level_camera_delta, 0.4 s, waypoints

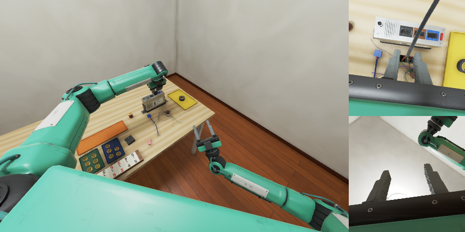R 134 466 351, -37 -57 73, -88 48 -7, 60. L -134 484 663, -26 89 37, 80 -1 60, 24. Camera 684, 0 75 66, 100 0 0

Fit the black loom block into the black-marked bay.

R500500500500500499500 L482526522504496505476
